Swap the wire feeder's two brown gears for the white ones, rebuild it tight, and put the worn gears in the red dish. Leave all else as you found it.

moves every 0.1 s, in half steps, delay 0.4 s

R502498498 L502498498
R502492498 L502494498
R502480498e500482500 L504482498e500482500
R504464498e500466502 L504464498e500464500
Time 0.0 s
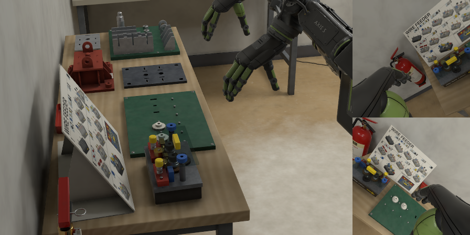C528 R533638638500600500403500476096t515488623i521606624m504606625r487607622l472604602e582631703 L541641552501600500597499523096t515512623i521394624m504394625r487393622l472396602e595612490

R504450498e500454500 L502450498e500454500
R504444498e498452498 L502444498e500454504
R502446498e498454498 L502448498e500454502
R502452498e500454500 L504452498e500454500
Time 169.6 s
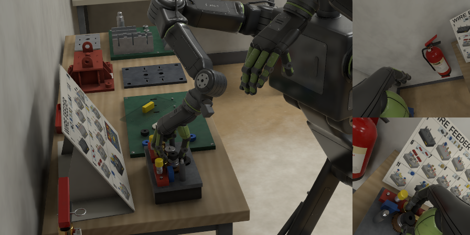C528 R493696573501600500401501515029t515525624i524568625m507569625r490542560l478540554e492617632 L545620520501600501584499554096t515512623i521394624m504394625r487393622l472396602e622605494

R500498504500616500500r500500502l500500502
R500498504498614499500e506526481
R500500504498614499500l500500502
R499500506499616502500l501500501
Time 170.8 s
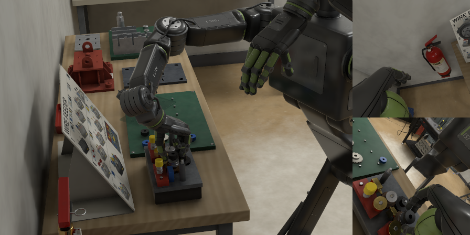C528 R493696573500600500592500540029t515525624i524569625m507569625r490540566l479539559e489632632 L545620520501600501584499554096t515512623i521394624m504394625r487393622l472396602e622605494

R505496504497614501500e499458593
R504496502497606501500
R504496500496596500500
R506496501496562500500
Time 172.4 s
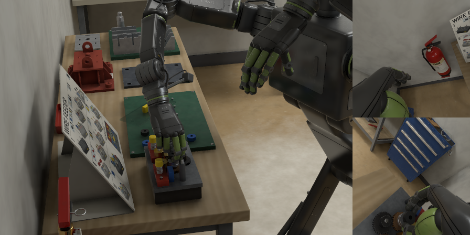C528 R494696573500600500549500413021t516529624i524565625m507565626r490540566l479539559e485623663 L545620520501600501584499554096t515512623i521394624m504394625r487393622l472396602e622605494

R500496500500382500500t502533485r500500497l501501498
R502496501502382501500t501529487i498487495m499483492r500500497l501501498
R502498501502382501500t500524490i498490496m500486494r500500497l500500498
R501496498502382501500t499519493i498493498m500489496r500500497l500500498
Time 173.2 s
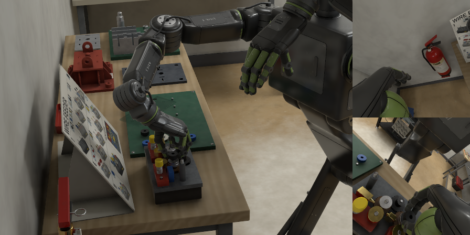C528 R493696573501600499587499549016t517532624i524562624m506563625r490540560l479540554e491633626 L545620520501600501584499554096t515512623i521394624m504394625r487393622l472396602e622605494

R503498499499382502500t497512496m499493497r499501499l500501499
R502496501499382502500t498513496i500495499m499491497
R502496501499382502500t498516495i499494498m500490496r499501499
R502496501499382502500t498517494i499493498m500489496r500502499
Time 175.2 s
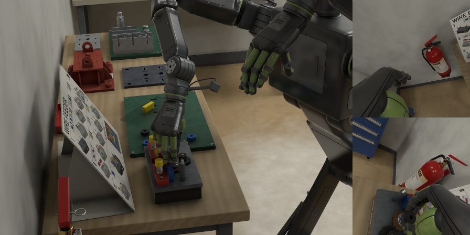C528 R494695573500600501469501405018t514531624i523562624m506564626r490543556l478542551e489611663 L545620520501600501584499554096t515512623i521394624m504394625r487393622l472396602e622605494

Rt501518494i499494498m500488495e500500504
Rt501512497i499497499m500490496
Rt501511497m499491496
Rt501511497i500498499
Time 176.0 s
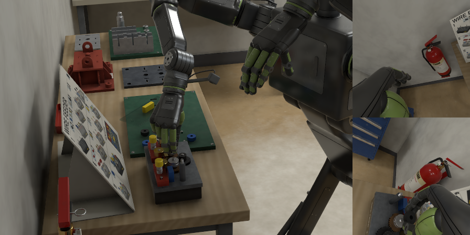C528 R494691573501600501469501405018t514530624i523562624m506564625r490543556l478542551e489611666 L545620520501600501584499554096t515512623i521394624m504394625r487393622l472396602e622605494

R492480544500528500500t501510498
R489486565500544500500
R488494584500562500500t501509498
R492498599503582499500t500510497e510498548
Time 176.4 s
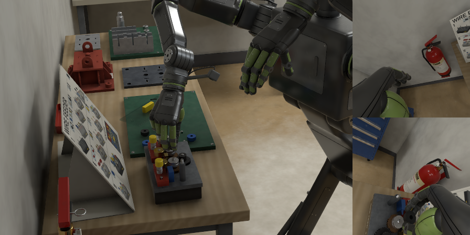C528 R494687574501600500466500406018t515530624i523562625m506564626r490543556l478542551e490609669 L545620520501600501584499554096t515512623i521394624m504394625r487393622l472396602e622605494

R497504608503594499500t500509497m500493497e509496530
R503506608502602501500m500494498e504496511
R511512605502606501500e499496493
R519516602502606501500t500511497i499497499m500492497e494498478
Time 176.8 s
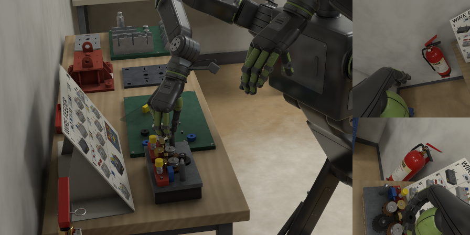C528 R491685589501600500434500425018t515530624i523562625m506564626r490543556l478542551e492610680 L545620520501600501584499554096t515512623i521394624m504394625r487393622l472396602e622605494

R524522600503606499500t501512497i499496499m500491497e491506474
R530528598503608499500e489514476
R534538593503604499500e486526481
R536550588504598500500e484536487
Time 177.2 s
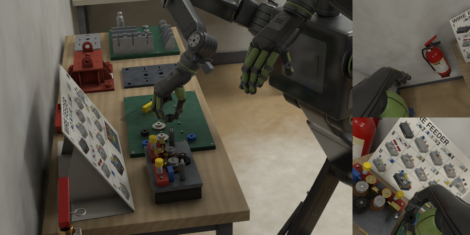C528 R492687611501600499401501490018t515530624i523562625m506564626r490543556l478542551e492610681 L545620520501600501584499554096t515512623i521394624m504394625r487393622l472396602e622605494

R534562578503590499500t500511497i500497499m500492497e486546496
R527572559503580499500t500510497i500498499m500493497
R518572538503562499500t500509498
R513568521501542498500
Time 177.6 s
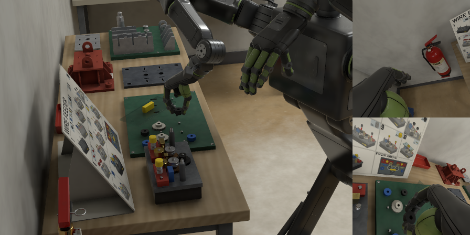C528 R498694631501600499422502562018t515530624i523562625m507564626r490543556l478542551e490615678 L545620520501600501584499554096t515512623i521394624m504394625r487393622l472396602e622605494

R508554508500524500500t500510497m499492497
R503538503500510500500t501511497
R502522501
R502508501t501512497i499497499
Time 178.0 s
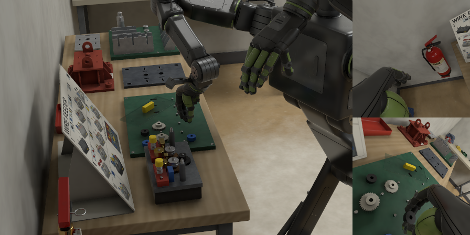C528 R503709642501600500464500593018t515530624i523562625m507564626r490543556l478542551e487626677 L545620520501600501584499554096t515512623i521394624m504394625r487393622l472396602e622605494

Ri499496499m500491497
Rt501513496m500491496
hold
Rt500508498i500497499m500494498
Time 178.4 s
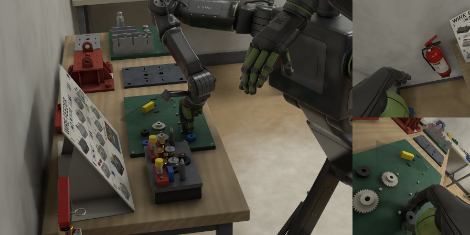C528 R503716643501600500471500596018t515530624i523562624m506564626r490543556l478542551e486629676 L545620520501600501584499554096t515512623i521394624m504394625r487393622l472396602e622605494

Rt500501500i500499500m500499500
Rt500498500i500502500m500502500
Rt500496500i500504500m500504500
Rt500496500i500505500m500504500
Ri500503500
Rt500497500i500501500
Ri500499500m500502500
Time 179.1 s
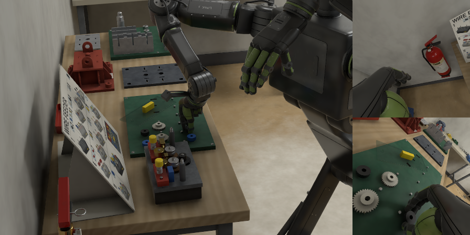C528 R503716643501600500471501596021t515529624i523563625m507565625r490543556l478542551e486629676 L545620520501600501584499554096t515512623i521394624m504394625r487393622l472396602e622605494

R501492503t500498500
R501472503
R500452500i500501500m500501500r500499502l500499501
R500440500i500502500r500498506l501498505e510462513
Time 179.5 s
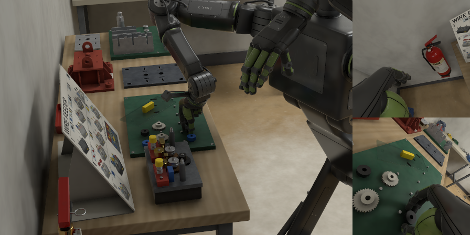C528 R503716643501600500471501596027t515525624i523567625m507568625r490543556l478542551e486629676 L545620520501600501584499554096t515512623i521394624m504394625r487393622l472396602e622605494

R502444501r500499505l500499504
R502468501i500502501m500499500r500499503l501498504
Rr500500502l501498503
Rr500500502
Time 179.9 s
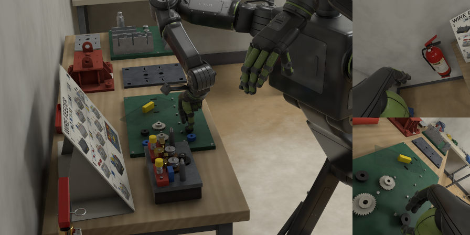C528 R503708643501600499471501596029t515524624i523567625m507570625r490542558l478541552e488624679 L545620520501600501584499554096t515512623i521394624m504394625r487393622l472396602e622605494

Rr500500502l500500502
R502498501i500501500
Rt500493502i499509502m499493496
Rt500481502i497521502m498479481r500500501
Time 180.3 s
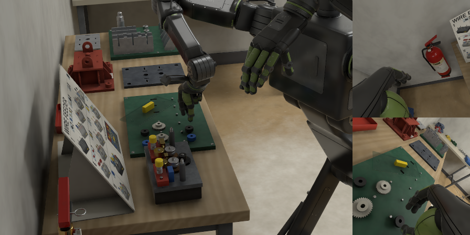C528 R503704643501600500471501596030t515524624i523569626m507569625r490541562l479538557e488622680 L545620520501600501584499554096t515512623i521394624m504394625r487393622l472396602e622605494

Rt500471500i496530499m499476463r500500502l500500501
Rt500471497i494526496m501484457
Ri494516496m501495470
Rm501500487r500499501
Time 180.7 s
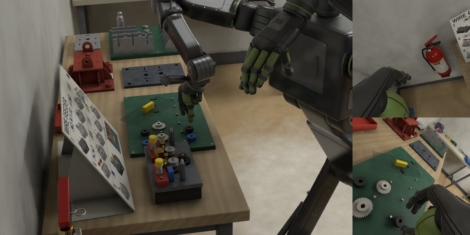C528 R503704643501600500471501596038t515517626i522579628m505559619r490541564l479539558e488622680 L545620520501600501584499554096t515512623i521394624m504394625r487393622l472396602e622605494

Rm500500496
hold
Rm500500499
hold
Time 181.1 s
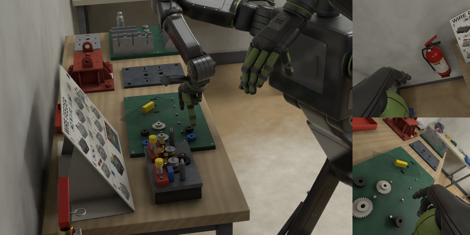C528 R503704643501600500471501596071t515489623i515606624m506544576r490541566l478539559e488622680 L545620520501600501584499554096t515512623i521394624m504394625r487393622l472396602e622605494

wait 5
R503480499t500504501i500498501
R501460492500502500500t500516501i500488502
R499446473501502498500t500517498
R495442452502502496500t500514495i500487499
R491446424502504494500t501511488i500489491
R488454403502504494500t501510485i500488485
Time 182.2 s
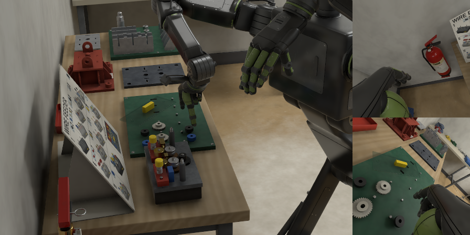C528 R503701642501600500471501596069t515490623i515605624m506544574r490540566l478539559e489620680 L545620520501600501584499554096t515512623i521394624m504394625r487393622l472396602e622605494

R487466385501504494500t501512488i501489484e501468392
R486476376501504494500t501510494i502490491e510464380
R483482373501506494500t500502498i501491497e515482380
R483488373501506494500t500504499i500495499e520498384
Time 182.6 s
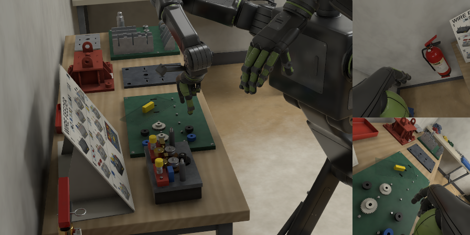C528 R501690630504600501474500596039t516511616i515585620m506544574r490540566l478539559e488614667 L545620520501600501584499554096t515512623i521394624m504394625r487393622l472396602e622605494

R484498380501504494500t500502499i500498499e529504384
R484504386498504495500t501511497i502491496m500500497r500500498l501501498e532514390
R486514402497504497500t500499500i500498500m500500499r500501500l501500500e529528408
R488524421499502497500t500506499i501492498m500500498r500501498l500501499
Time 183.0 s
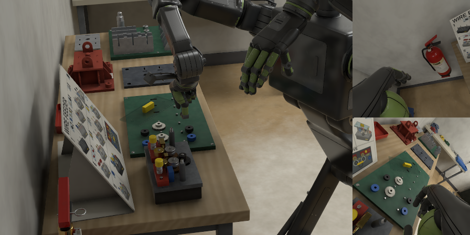C528 R498685603509600503478499597023t517520607i517572608m506544574r490540566l478539559e491609641 L545620520501600501584499554096t515512623i521394624m504394625r487393622l472396602e622605494

R492536448t500496501i499505502m500500502r500500501l500500502
R494546473498500499500t500498501l500500501
R497544492
R497536501
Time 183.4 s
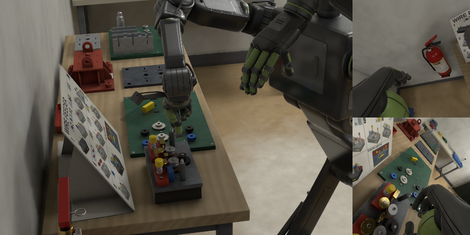C528 R495687579513599503481500598015t517525605i517567606m506544573r490540565l479539558e498614621 L545620519501600501584499554096t515512623i521394624m504394625r487393622l472396602e622605494

R498520504
R500506504
hold
hold
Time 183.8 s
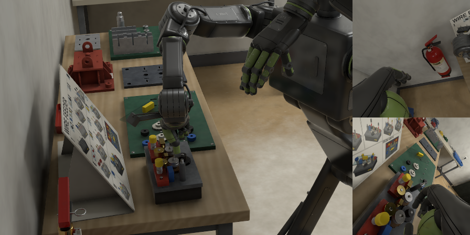C528 R494696573515599503481500598019t517524606i517571608m506544574r490540566l479539559e499621616 L545620520501600501584499554096t515512623i521394624m504394625r487393622l472396602e622605494

hold
hold
hold
R500498504
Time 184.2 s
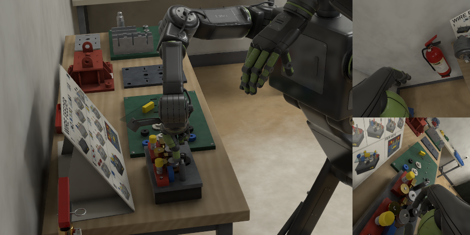C528 R494698573514599502481500598019t517523607i517571608m506544574r490540566l479539559e499622616 L545620520501600501584499554096t515512623i521394624m504394625r487393622l472396602e622605494

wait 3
R500506504
R502516505
R502522505
R503524503500500500500
R502522501
R502518501
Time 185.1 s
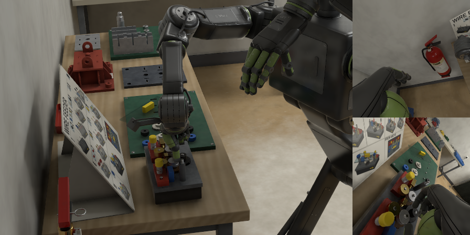C528 R494699573514599502481500598019t517523607i517571608m506544574r490540566l479539559e498623616 L545620520501600501584499554096t515512623i521394624m504394625r487393622l472396602e622605494

R502508501500500500500t499499500
R503502503
Rt499498500
hold
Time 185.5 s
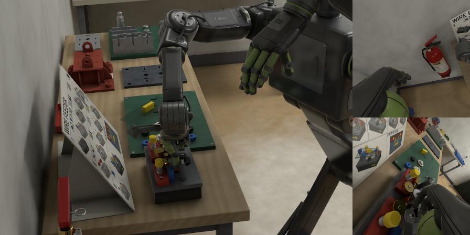C528 R494704573514599502481500598019t517524606i517571608m506544574r490540566l479539559e498626615 L545620520501600501584499554096t515512623i521394624m504394625r487393622l472396602e622605494

Rt499504500i500496500
Rt500504500
Ri501495500
Rt500499500i500499500
Rt500501499i501498499m500500499r500500499l500500499
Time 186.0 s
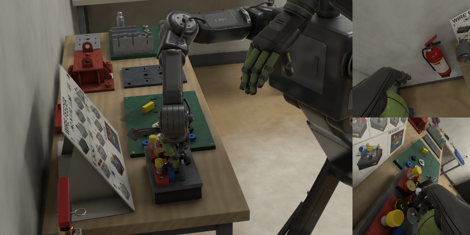C528 R494705573514599502481500598018t518524606i517570607m506544574r490540566l479539559e498626615 L545620520501600501584499554096t515512623i521394624m504394625r487393622l472396602e622605494

Rt500504499i501495498m500500497r500500497l500500497
R499496502t500505498l501500497
R501484503t500506498i500493498m500500497r500500497
R501468503t500506498m500500497r500500497l501501498
R501448503i501494498m500500497l500500498
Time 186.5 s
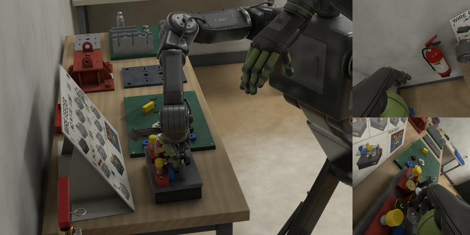C528 R494705573514599502481500598015t517526606i518567607m506544574r490540565l479539559e498626615 L545620520501600501584499554096t515512623i521394624m504394625r487393622l472396602e622605494

R501436503m500500497r500500497l500500498
R502436510500498500500m500500497r500500497l500500498
R503444519
R507458540500498500500t501506498m500500497r499501498l500501498
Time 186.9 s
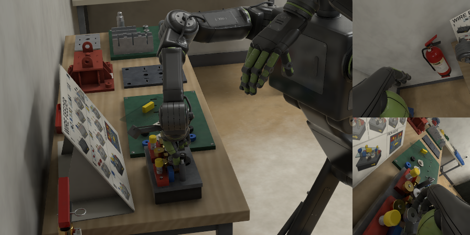C528 R494701573514599503481500598014t517527606i517566608m506544570r491540561l479540556e498623616 L545620520501600501584499554096t515512623i521394624m504394625r487393622l472396602e622605494

R510468563500498500500e483462554
R513480591500498500500e478460576
R518490610500496500500m500501498r500501499l500501499
R519498622501496498500
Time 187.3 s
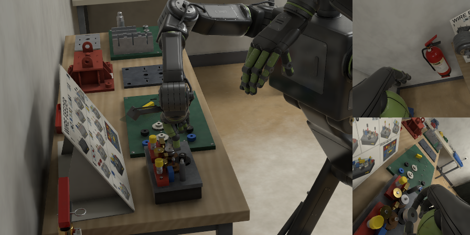C528 R495688576514599503480500598013t517527606i517566608m506544566r491540559l479540553e497615622 L545620520501600501584499554096t515512623i521394624m504394625r487393622l472396602e622605494

R521502629501496498500
R520508631503494499500r500501499l500501499
R522512631503494499500
R521518629500496500500e501504609
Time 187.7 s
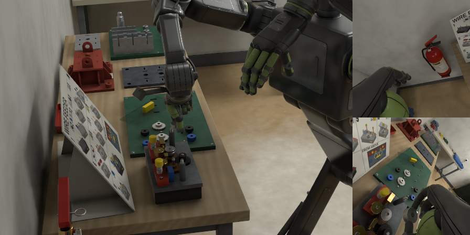C528 R498685596513599503477501597014t518527606i517566608m506544563r490541557l478541552e492608641 L545620520501600501584499554096t515512623i521394624m504394625r487393622l472396602e622605494

R521524627500496500500
R520534620503494499500
R519544613503494499500
R515554596e512554588
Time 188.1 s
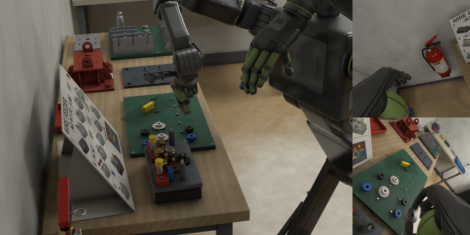C528 R502687623514599503474501596014t518527606i517566608m506545563r490542556l478542551e490607666 L545620520501600501584499554096t515512623i521394624m504394625r487393622l472396602e622605494

R513562575502498501500e508568571
R509572554502496501500e503574547
R505576535e500570526
R504572517e495564507
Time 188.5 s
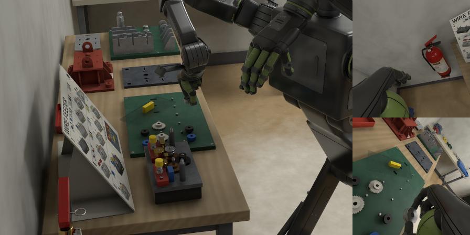C528 R506696648514599503470501595014t518527606i517566608m506545563r490542556l478542551e493615688 L545620520501600501584499554096t515512623i521394624m504394625r487393622l472396602e622605494

R502558505
R502540501
R502526501e496518489
R502512501e499512497
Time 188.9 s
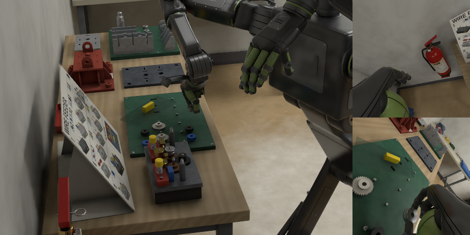C528 R507712658515599504468501595014t518527606i517566608m506545563r490542556l478542551e493630695 L545620520501600501584499554096t515512623i521394624m504394625r487393622l472396602e622605494

R504502502500500500500e501508498
hold
hold
Rt500504499i501495499r500501500
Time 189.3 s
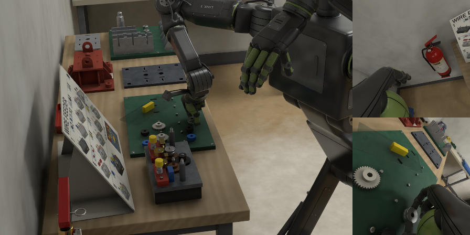C528 R507720658514599504468501595014t518527606i518566607m506545563r490542556l478542551e492634693 L545620520501600501584499554096t515512623i521394624m504394625r487393622l472396602e622605494

Rt500501500i500498500
Rt500499500i500501500r500499500
Rt500496501i500503500r500499500
hold
Rt500497500i500502500
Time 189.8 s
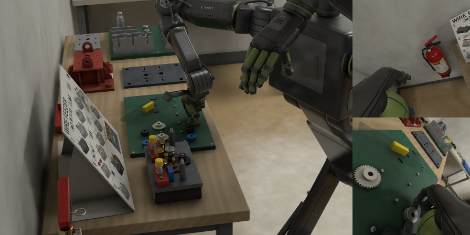C528 R507720658514599504468501595014t518527606i517567608m506545563r490543556l478542551e492635693 L545620520501600501584499554096t515512623i521394624m504394625r487393622l472396602e622605494

R502496501m500499503r500499502l500499502
R500480500i499501500m500499507r500499503l500499503
R500460500t499500500m500498507r500499507l501498506
R503442499m500500506l501499503
R502428496m500500505
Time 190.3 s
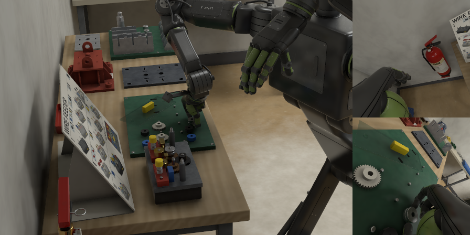C528 R507720658514599504468501595020t518523606i517570608m506544563r490542557l478542551e492635693 L545620520501600501584499554096t515512623i521394624m504394625r487393622l472396602e622605494

R497420481500502500500r500500502l500500502
R494418465500504500500r500500502
R488424442500504500500r500500502e484452452
R483434423500504500500r500500502l500500502
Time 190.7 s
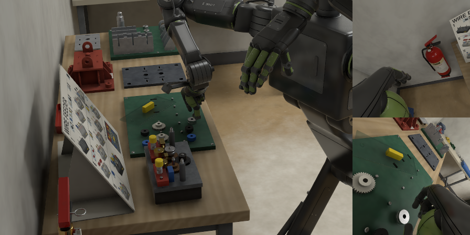C528 R507709658514599504468501595019t517523606i517570608m506543572r490540563l479540556e494630697 L545620520501600501584499554096t515512623i521394624m504394625r487393622l472396602e622605494

R479446402500506500500e474448404
R477456388500506500500e479446382
R475468382500506500500l501499501e487454379
R475478382500506500500e499456377
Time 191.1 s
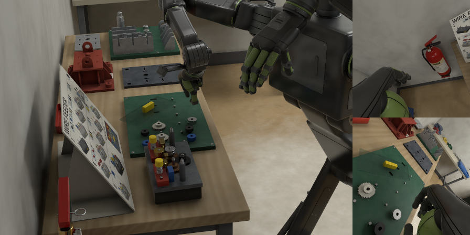C528 R504693647514599504471501596019t517523606i517570608m506543574r490540565l478540558e491621689 L545620520501600501584499554096t515512623i521394624m504394625r487393622l472396602e622605494

R474484380498506499500e506470381
R473490381497506501500e507494388
R475498391497506501500e509510399
R479504404
